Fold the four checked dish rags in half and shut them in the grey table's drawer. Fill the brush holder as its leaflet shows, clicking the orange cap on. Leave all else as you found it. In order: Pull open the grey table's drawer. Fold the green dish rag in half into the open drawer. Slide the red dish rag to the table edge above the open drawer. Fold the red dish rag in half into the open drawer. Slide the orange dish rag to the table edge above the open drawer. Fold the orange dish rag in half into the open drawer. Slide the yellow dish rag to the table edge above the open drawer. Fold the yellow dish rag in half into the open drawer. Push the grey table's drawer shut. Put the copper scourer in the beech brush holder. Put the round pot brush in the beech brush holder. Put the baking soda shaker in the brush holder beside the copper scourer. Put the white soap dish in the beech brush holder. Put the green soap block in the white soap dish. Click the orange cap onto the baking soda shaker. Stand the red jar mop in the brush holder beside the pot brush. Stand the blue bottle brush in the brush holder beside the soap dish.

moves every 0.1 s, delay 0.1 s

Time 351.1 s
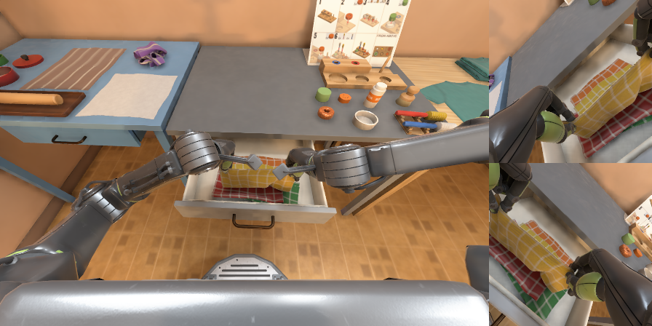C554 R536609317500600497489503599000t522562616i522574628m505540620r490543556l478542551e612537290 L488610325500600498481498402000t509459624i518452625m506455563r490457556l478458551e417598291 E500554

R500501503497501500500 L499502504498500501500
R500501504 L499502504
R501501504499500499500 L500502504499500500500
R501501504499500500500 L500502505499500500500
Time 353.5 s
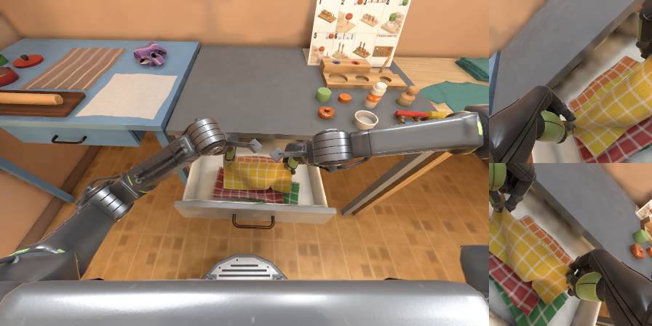C554 R536617328499599489490511599000t522562616i522574628m505540620r490543556l478542551e610539293 L489618337499600492481492402000t509459624i518452625m506455563r490457556l478458551e418598292 E500554

R499503503 L499502503
R500503503 L499503503
R500503502 L499503503
R500503502 L499503503
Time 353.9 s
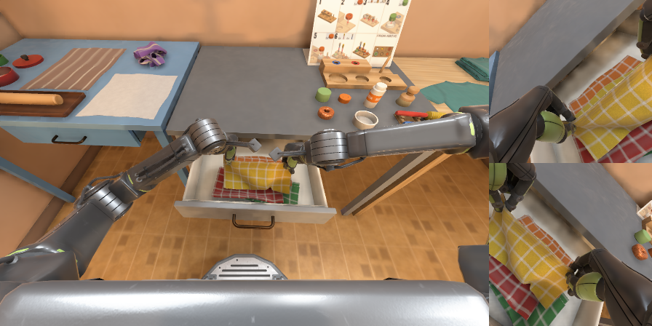C554 R536619329499599489490511599000t522562616i522574628m505540620r490543556l478542551e609540293 L489620339499600492481492402000t509459624i518452625m506455563r490457556l478458551e418597292 E500554

R500504502 L499503503
R500504502 L499504503
R500504502 L499504503
R500503502 L499504502
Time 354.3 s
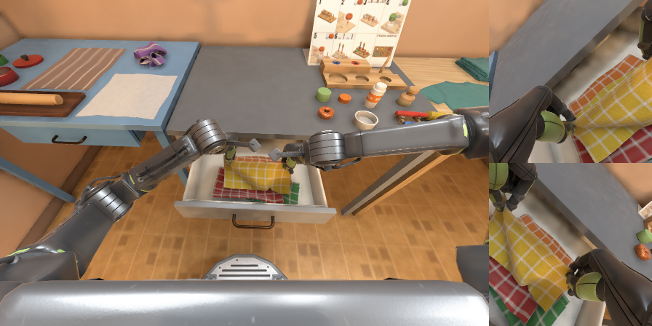C554 R536621331499599489490511599000t522562616i522574628m505540620r490543556l478542551e609541294 L489622341499600492481492402000t509459624i518452625m506455563r490457556l478458551e418598292 E500554

R500504501 L499504502501500500500
R500504501 L499504502
R500504501501500500500 L499504502
R500504502 L499504502501500500500
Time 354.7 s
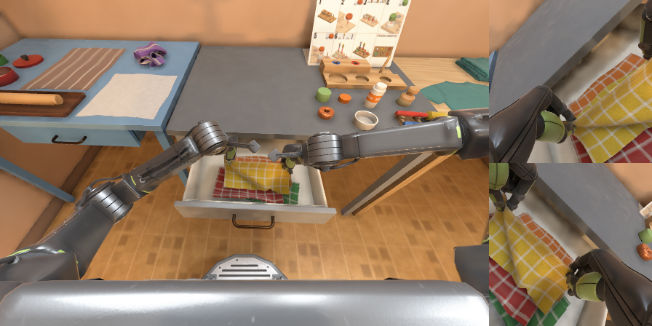C554 R536623332499599489490510599000t522562616i522574628m505540620r490543556l478542551e608542295 L489624342499600493481493402000t509459624i518452625m506455563r490457556l478458551e418598291 E500554

R500504502 L499504502
R500504501 L499504502
R500504501501500500500 L499504502
R500504501 L499504502501500500500
